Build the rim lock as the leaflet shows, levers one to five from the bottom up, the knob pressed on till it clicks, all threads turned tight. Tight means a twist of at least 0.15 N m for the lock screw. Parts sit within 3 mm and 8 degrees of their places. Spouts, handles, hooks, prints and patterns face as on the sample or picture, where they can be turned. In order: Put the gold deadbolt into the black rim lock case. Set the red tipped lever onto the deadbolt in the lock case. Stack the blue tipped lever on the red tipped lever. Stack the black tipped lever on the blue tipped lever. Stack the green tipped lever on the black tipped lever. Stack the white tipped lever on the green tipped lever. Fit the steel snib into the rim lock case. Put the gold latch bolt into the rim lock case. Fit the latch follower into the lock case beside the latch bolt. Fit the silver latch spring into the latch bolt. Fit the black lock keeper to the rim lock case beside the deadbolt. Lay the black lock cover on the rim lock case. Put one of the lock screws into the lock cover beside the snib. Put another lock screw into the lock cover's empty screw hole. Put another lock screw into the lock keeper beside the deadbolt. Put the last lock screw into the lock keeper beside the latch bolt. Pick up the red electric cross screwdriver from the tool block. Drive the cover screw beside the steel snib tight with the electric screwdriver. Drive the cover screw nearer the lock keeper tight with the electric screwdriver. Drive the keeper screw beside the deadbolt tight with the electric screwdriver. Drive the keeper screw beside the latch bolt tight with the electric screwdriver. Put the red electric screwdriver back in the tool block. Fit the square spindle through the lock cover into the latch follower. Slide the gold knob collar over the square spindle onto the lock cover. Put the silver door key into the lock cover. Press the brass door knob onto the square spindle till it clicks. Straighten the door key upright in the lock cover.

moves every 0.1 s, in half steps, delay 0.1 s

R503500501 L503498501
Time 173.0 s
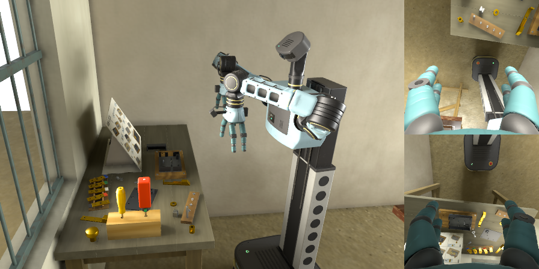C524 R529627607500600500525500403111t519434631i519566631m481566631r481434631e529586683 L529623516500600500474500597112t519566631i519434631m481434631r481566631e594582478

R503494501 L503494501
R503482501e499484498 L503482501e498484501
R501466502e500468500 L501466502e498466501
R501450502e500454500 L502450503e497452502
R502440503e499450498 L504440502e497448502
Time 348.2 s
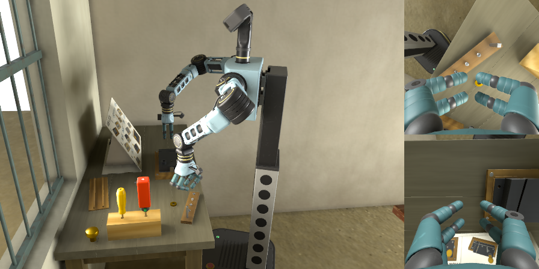C524 R456682659499600501513501401028t519478631i519522631m481522631r481478631e499595713 L490685523505600495430500429006t519511607i519489606m481490606r481510606e530578489

L536532441496480498500i500497503r500504503
L520536468499486498500
L508530487499490498500
Lm500499501
hold
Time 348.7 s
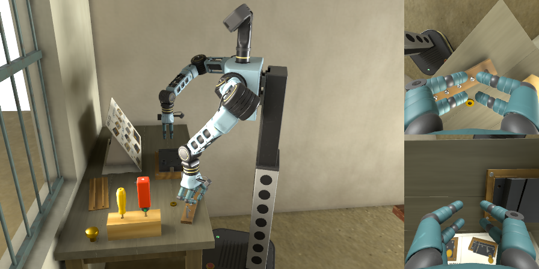C524 R455683659499600501513501401028t519478631i519522631m481522631r481478631e499595713 L494692515507600495438501422012t519514609i519486609m481486609r481514609e530578489

L504500502
hold
hold
hold
hold
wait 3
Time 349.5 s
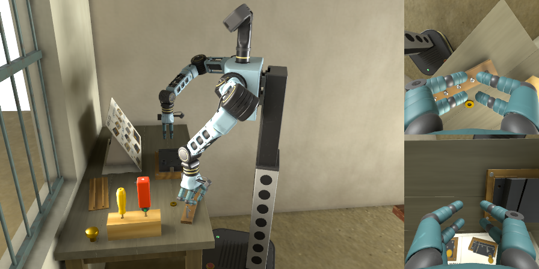C524 R456683659499600501513501401028t519478631i519522631m481522631r481478631e499595713 L494692515507600495438500422012t519514609i519486609m481486609r481514609e530578489

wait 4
L501504502
L501508502
L503518501
L503524501
L503524501
L501518502
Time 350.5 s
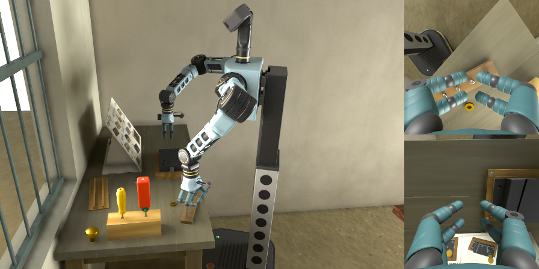C524 R456683659499600501513501401028t519478631i519522631m481522631r481478631e499595713 L494696515507600495438500422012t519514609i519486609m481486609r481514609e527581489

hold
hold
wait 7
L502500503
hold
hold
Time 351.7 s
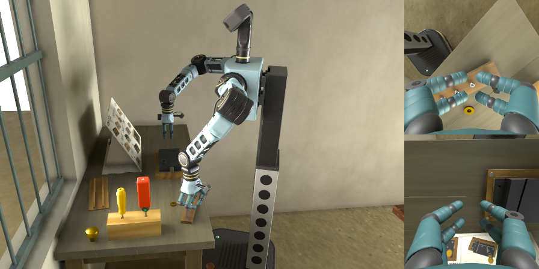C524 R456683659499600501513501401028t519478631i519522631m481522631r481478631e499595713 L494697515507600495438500422012t519514609i519486609m481486609r481514609e526581489

hold
L503504501
L503512501
L500526500498500501500
L500534500
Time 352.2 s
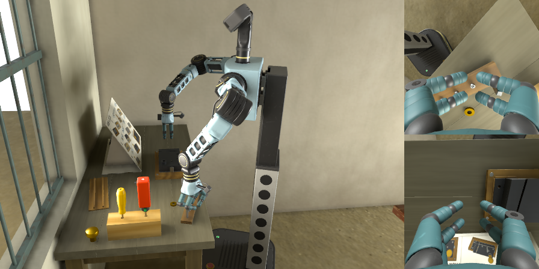C524 R456683659499600501513501401028t519478631i519522631m481522631r481478631e499595713 L494700515507600495438500422012t519514609i519486609m481486609r481514609e524583489

L500532500
L503524501
L503512501
hold
hold
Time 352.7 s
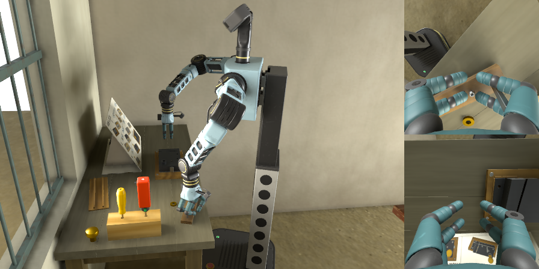C524 R456683659499600501513501401028t519478631i519522631m481522631r481478631e499595713 L494705515507600494438500422012t519514609i519486609m481486609r481514609e521586489

hold
Lt500495500i500505500m500505500r500495500
hold
Lt500495500i500505500m500505500r500495500
Lt500495500i500505500m500499500r500501500
Lt500495500i500505500m500499500r500501500
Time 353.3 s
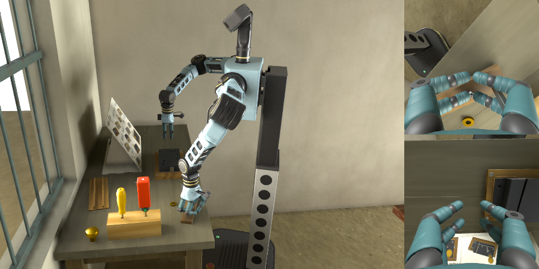C524 R456683659499600501513501401028t519478631i519522631m481522631r481478631e499595713 L494705515507600494438500422000t519508609i519492609m481490609r481510609e521586489

Lt500500499i500501499m500502499r500498499
Lt500500498i500502497m500505497r500495497
Li500501498m500504498r500496498
L501496502m500504498
L503490501m500501500
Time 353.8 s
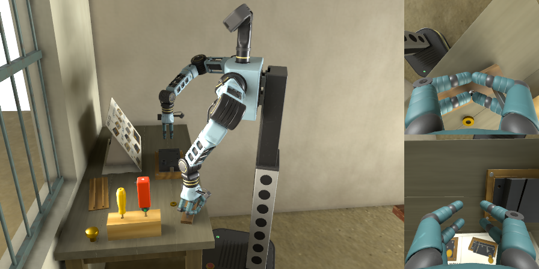C524 R456683659499600501513501401028t519478631i519522631m481522631r481478631e499595713 L494705515507600494438500422000t519507608i519493608m481491608r481509608e521586489

L503480501
L503466501
L502462503
L502468503
L501478502
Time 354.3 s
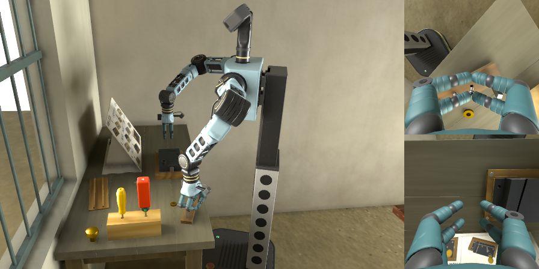C524 R456683659499600501513501401028t519478631i519522631m481522631r481478631e499595713 L494698515507600494438499422000t519507608i519493608m481491609r481509608e525582489

hold
hold
hold
L502490503500502500500
L503480508500504500500e519496500
L497472528500508500500e512498500
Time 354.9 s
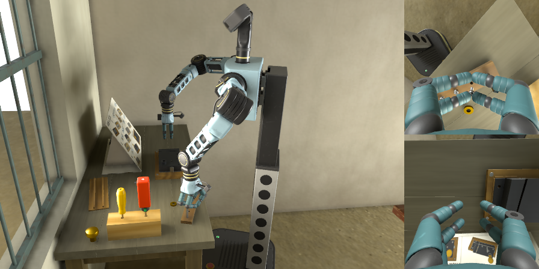C524 R455683659499600501513501401028t519478631i519522631m481522631r481478631e499595713 L494696515507600494437500422000t519507608i519493608m481491609r481508608e527581489

L491470551500510500500
L484474585500514500500
L477480608500516500500
L474484622500518500500
L475486626500520500500
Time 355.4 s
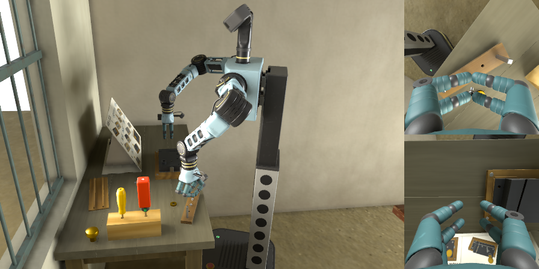C524 R456683659499600501513501401028t519478631i519522631m481522631r481478631e499595713 L490691530506600493430500428000t519507608i519493608m481491609r481508608e520587489

L474484629501520502500
L475484631501520502500
L475484631500518500500
L475486631500518500500e384568568
L474486629500518500500
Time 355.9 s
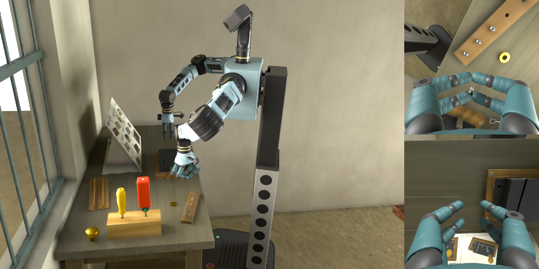C524 R456683659499600501513501401028t519478631i519522631m481522631r481478631e499595713 L484688559505600492420499440000t519507608i519493608m481491609r481508608e496603498

L474484629501520502500
L476486625500520500500
L478488617503518501500
L485502591503514501500
L490514561503508501500
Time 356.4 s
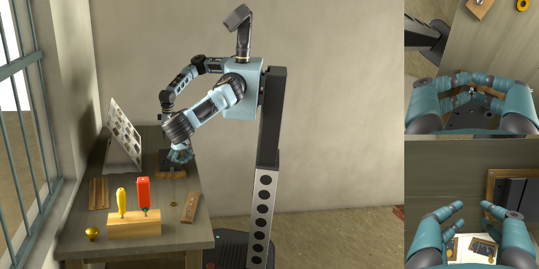C524 R455683659499600501513501401028t519478631i519522631m481522631r481478631e499595713 L478685586504600491412500452000t519507608i519493608m481491609r481508608e477613519

L495522529
L499522510
hold
L502506499
hold
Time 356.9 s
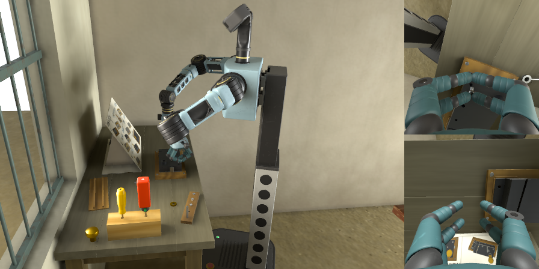C524 R456683659499600501513501401028t519478631i519522631m481522631r481478631e499595713 L477689592504600492411500454000t519507608i519493608m481491609r481508608e475616523

hold
hold
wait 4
L503500501502500499500
L504502499505502497500
L504506499507502496500
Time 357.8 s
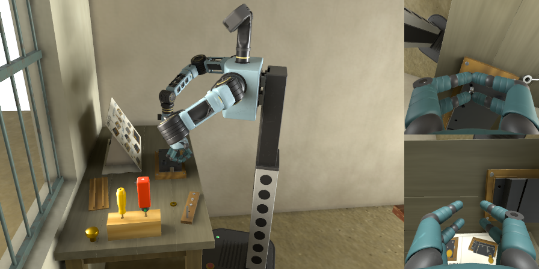C524 R456683660499600501513501401028t519478631i519522631m481522631r481478631e499595713 L477689592505600493411501454000t519507608i519493608m481491609r481508608e476616522

L503510498506500494500
L503514498
L503514498
hold
hold
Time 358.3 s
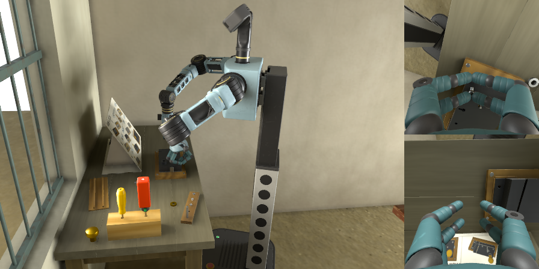C524 R456683659499600501513501401028t519478631i519522631m481522631r481478631e499595713 L477692592508600495411505454000t519507608i519493608m481491609r481508608e477617521

hold
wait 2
L501504502
L501508502
hold
hold
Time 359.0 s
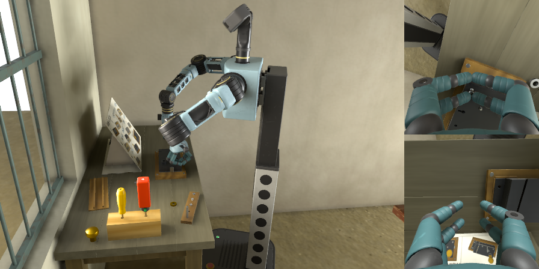C524 R456683659499600501513501401028t519478631i519522631m481522631r481478631e499595713 L477693592508600495411505454000t519507608i519493608m481491609r481508608e477617521

L502500499
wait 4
L503502501
L503504501
Lt500501500i500499500m500500499r500501500
Lt500504501i500496501m500497501r500502501
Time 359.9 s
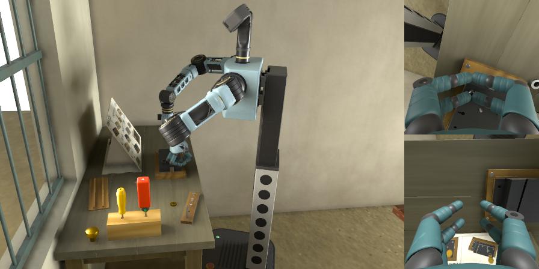C524 R455683659499600501513501401028t519478631i519522631m481522631r481478631e499595713 L477694592508600496411505454000t519507608i519493608m481492608r481509608e477617521

Lt500505501i500494501m500495501r500504501
Lt500505501r500504501
hold
Lt500501500e496494501
L500492500
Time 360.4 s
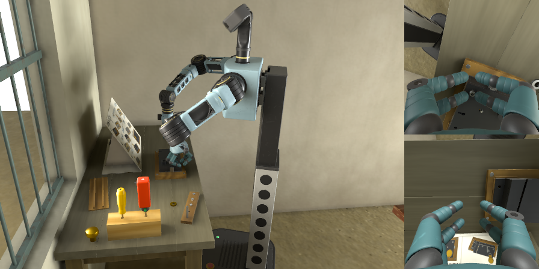C524 R456683659499600501513501401028t519478631i519522631m481522631r481478631e499595713 L477694592508600496411505454010t519513609i519487609m481487609r481513609e477617521

L502480499
L503460498
L506448491t500501500i500499500m500499500r500501500
L511458462
L520478425498498501500
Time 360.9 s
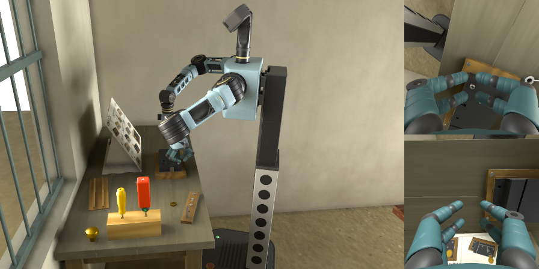C524 R456683660499600501513501401028t519478631i519522631m481522631r481478631e499595713 L478686590507600496411504454011t519514609i519487609m481486609r481514609e477613518

L526498397
L530510385498496501500
L531516382498496501500
L531516382497496502500
L533516383497496502500
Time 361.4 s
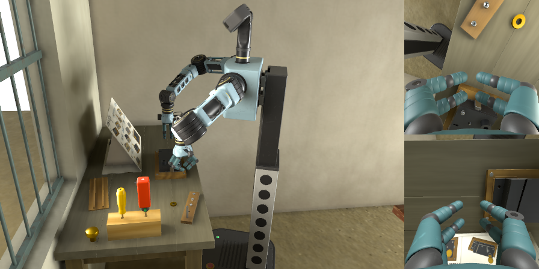C524 R456683659499600501513501401028t519478631i519522631m481522631r481478631e499595713 L484688565506600495412503452012t519514609i519486609m481486609r481514609e495604499

L532516384497496502500
L532516384496496501500
L532516384
L530516385497496502500
L529516390497496502500e577448486
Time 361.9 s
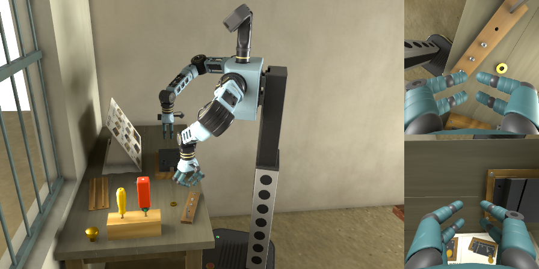C524 R456683659499600501513501401028t519478631i519522631m481522631r481478631e499595713 L490692539505600494414501449012t519514609i519486609m481486609r481514609e516589490

L525516407e558460493
L521516426
L515518454
L506520477
L503514493498498501500
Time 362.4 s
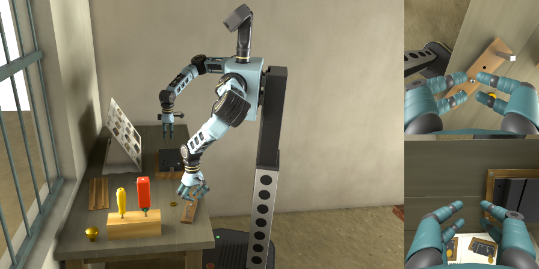C524 R456683659499600501513501401028t519478631i519522631m481522631r481478631e499595713 L494696523505600493414500448012t519514609i519486609m481486609r481514609e524584489

hold
hold
hold
hold
hold
hold
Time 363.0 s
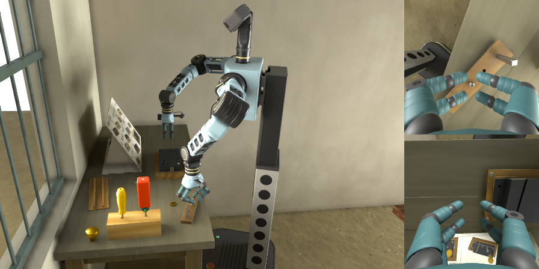C524 R456683659499600501513501401028t519478631i519522631m481522631r481478631e499595713 L494697523504600492415500448012t519514609i519486609m481486609r481514609e523584489

L501506502
L501514502
L501528502
L501536502
L501534502
L503524501
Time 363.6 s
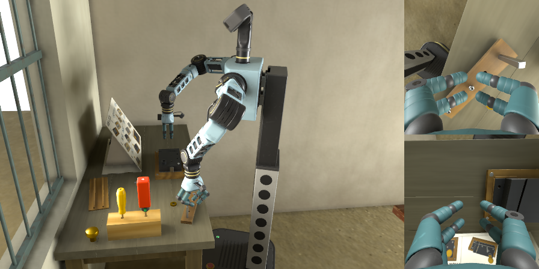C524 R456683659499600501513501401028t519478631i519522631m481522631r481478631e499595713 L494702523505600492415500447012t519514609i519486609m481486609r481514609e519588489

L503512501
hold
hold
hold
Lt500495500i500505500m500505500r500495500
hold
